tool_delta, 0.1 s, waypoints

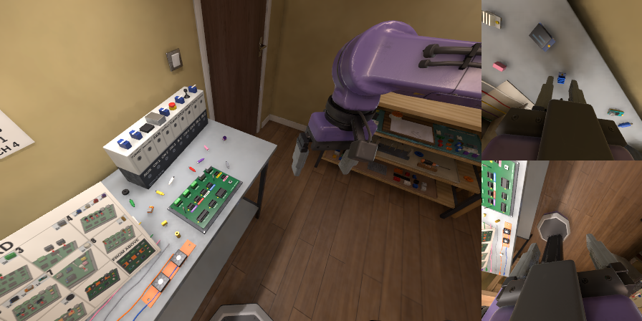R 171 304 260, 0 100 0, 100 0 5, 94. L -742 636 139, 0 100 0, -11 0 99, 33. Base. Camera 1544, 0 74 68, 100 0 0

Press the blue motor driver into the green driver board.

R501500500500500500500 L496500513500501499500 B500500500
